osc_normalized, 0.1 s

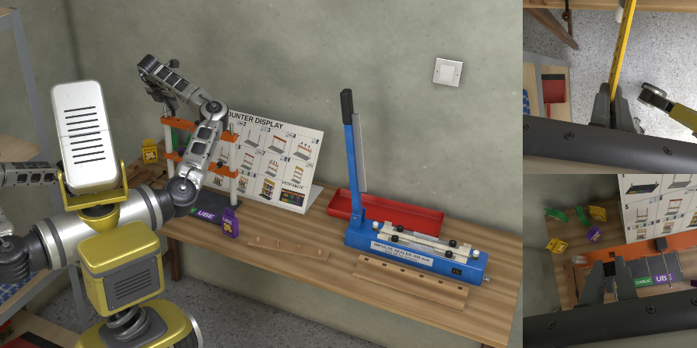R 539 -463 367, 23 -44 -87, -89 -46 0, 15. L 407 -99 136, 9 -33 -94, -96 -27 0, 4. Base. Camera -1168 359 1294, 69 -48 -54, -57 -82 0

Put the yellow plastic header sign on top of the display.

[0.018, -0.035, -0.035, 0.000, 0.000, 0.000, 0.98, 0.000, 0.000, 0.000, 0.000, 0.000, 0.000, 1.00, 0.000, 0.000, 0.000]
